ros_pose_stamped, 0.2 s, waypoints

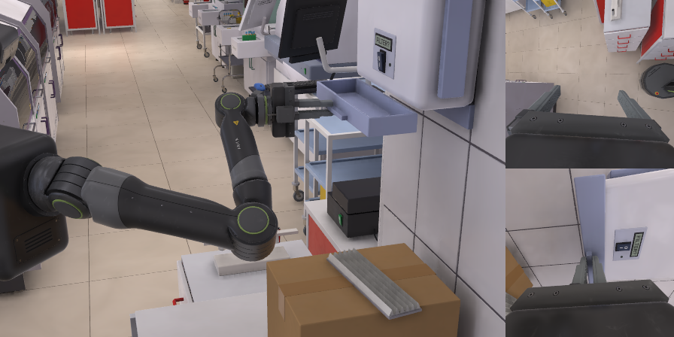R 513 -566 641, 58 -81 0, 0 0 100, 10. L 425 562 701, 47 -5 -88, -69 -64 -33, 110. Camera -750 -1165 1042, 79 50 -36, 52 -85 -2
right_pose: {position: {x: 0.5134, y: -0.5662, z: 0.6410}, orientation: {x: 0.673, y: 0.215, z: 0.216, w: 0.674}}
right_gripper: {position: 0.0098}
left_pose: {position: {x: 0.4251, y: 0.5620, z: 0.7013}, orientation: {x: -0.877, y: 0.415, z: -0.229, w: 0.078}}
left_gripper: {position: 0.1100}

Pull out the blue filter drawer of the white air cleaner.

right_pose: {position: {x: 0.5113, y: -0.5637, z: 0.6404}, orientation: {x: 0.674, y: 0.215, z: 0.214, w: 0.674}}
right_gripper: {position: 0.0000}
left_pose: {position: {x: 0.4252, y: 0.5621, z: 0.7016}, orientation: {x: -0.877, y: 0.415, z: -0.229, w: 0.079}}
